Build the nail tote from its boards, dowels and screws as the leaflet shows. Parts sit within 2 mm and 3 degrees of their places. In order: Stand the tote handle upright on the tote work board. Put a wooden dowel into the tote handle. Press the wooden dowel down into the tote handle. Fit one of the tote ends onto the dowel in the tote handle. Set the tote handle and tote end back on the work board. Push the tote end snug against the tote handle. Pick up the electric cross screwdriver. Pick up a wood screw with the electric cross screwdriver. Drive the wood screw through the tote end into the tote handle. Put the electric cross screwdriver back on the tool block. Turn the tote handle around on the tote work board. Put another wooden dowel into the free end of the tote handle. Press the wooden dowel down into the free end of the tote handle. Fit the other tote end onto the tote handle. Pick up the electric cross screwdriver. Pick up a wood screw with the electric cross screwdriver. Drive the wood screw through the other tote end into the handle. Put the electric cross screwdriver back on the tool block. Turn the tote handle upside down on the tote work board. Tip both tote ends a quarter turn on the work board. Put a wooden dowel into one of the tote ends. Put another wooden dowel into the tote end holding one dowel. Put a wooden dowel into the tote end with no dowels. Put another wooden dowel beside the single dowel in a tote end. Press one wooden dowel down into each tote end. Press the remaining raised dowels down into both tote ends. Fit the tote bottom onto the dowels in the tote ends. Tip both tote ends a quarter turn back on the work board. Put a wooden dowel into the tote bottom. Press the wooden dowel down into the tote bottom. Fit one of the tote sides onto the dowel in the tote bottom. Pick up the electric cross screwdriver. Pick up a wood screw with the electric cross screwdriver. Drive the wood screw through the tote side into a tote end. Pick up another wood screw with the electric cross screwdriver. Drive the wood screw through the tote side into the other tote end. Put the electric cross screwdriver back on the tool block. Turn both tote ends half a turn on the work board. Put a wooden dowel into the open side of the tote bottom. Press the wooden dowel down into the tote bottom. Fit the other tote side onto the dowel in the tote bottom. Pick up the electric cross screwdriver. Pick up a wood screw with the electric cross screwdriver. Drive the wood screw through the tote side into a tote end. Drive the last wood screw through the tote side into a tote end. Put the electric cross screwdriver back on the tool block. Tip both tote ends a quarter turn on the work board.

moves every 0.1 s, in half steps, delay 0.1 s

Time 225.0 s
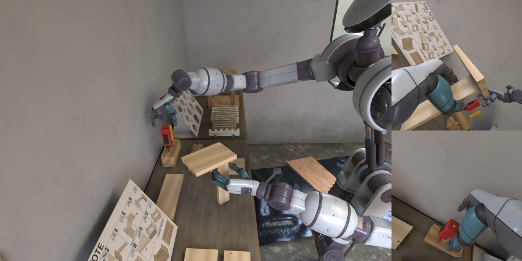C529 R446650550500600500401500511071t521498654i524619656m507559619e571623600 L515666462453492588588503547048t522476653i530408654m507408655e668697391

Rm500543511
Rm501523501
Rm501509499
Rm500506500
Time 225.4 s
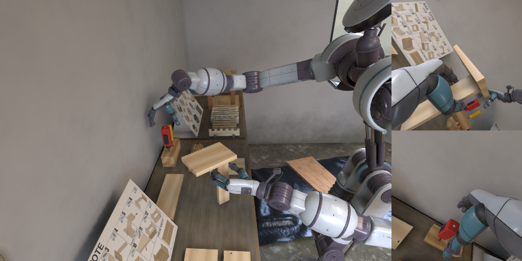C529 R446650550500600500401500511119t522486652i530629653m506624654e571623600 L515666462453492588588503547048t522476653i530408654m507408655e668697391

hold
hold
hold
hold
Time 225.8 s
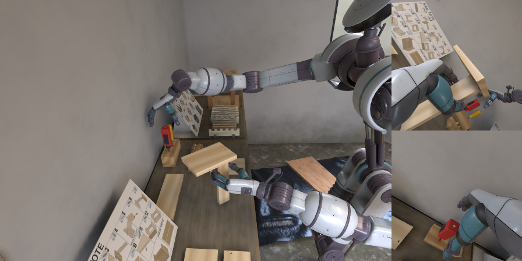C529 R446650550500600500401500511119t522486652i530629653m506630654e571623600 L515666462453492588588503547048t522476653i530408654m507408655e668697391

hold
hold
hold
hold
